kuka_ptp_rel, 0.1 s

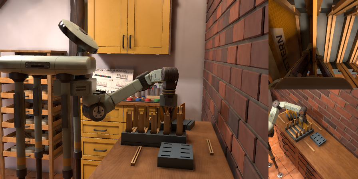R joints -33 115 74 106 61 97 -159, 615 -196 77, 0 0 -100, -98 18 0, 2. Torso joints 612. Base. Camera 439 -1553 411, 1 99 -12, 100 0 2

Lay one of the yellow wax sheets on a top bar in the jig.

PTP_REL {A1 0.02, A2 -0.08, A3 0.14, A4 0.05, A5 0.11, A6 -0.11, A7 0.01}
GRIP(0.0)
